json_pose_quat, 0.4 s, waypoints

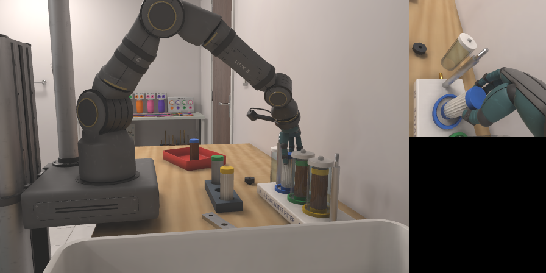R 535 12 122, 0 1 -100, 76 65 1, 32, tips 12 16 104, 21 61 105, 3 59 105. Base. Camera 144 -812 328, 18 97 -16, 98 -19 0
{"arm": {"position": [0.535, 0.012, 0.122], "rotation": [0.000, -0.419, -0.908, -0.003], "gripper": 0.032, "thumb": [0.012, 0.016, 0.104], "index": [0.021, 0.061, 0.105], "middle": [0.003, 0.059, 0.105]}, "base": [0.000, 0.000, 0.000]}

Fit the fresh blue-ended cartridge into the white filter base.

{"arm": {"position": [0.537, 0.020, 0.174], "gripper": 0.057, "thumb": [0.012, 0.002, 0.104], "index": [0.020, 0.076, 0.105], "middle": [0.004, 0.074, 0.105]}}
